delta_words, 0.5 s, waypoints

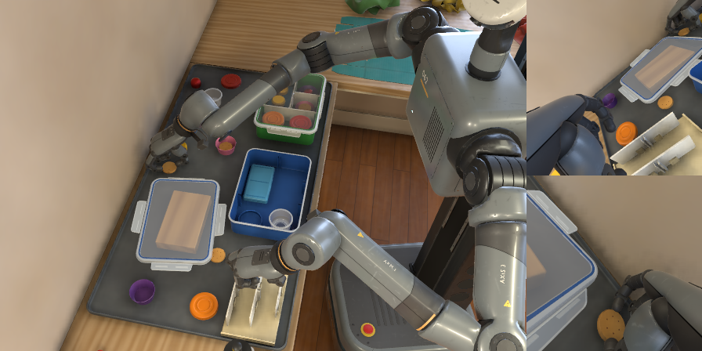R -255 1118 929, 0 100 0, -99 0 -16, 19, tips 17 21 108, 26 71 108, 6 44 66, -13 42 59. L -12 979 515, -1 100 -1, 98 1 -19, 30, tips 17 -15 108, 27 -78 109, 6 -44 75, -13 -41 66. Camera 1126, 0 78 63, 100 0 0

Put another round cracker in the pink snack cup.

R right 35 up 43 away 36 tipaway 0 close 15t501503499i500497499m500500500r500500500 L right 0 close 1t500500500i500500500m500500500r500500500
